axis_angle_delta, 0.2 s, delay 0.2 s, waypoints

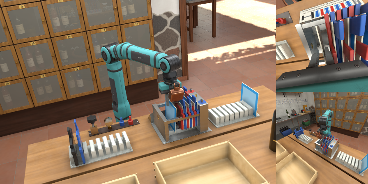R 499 278 1072, 0 -6 -100, -20 98 -6, 20. Base. Camera 1771 101 1829, -89 1 -46, 7 99 -12

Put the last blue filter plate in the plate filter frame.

position: 0.0 0.0 1.0; rotation: 0.31 -0.95 -0.05 0.6; gripper: 2.0
base: 0.0 0.1 0.0
